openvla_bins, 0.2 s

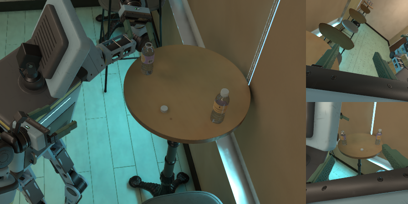R -275 45 1182, 64 -41 65, 77 37 -52, 110. L -43 -238 1469, 24 89 -38, -85 1 -53, 78. Camera 2379, 6 -64 -77

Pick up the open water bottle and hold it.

128 128 128 128 128 128 255 129 114 141 145 143 129 181
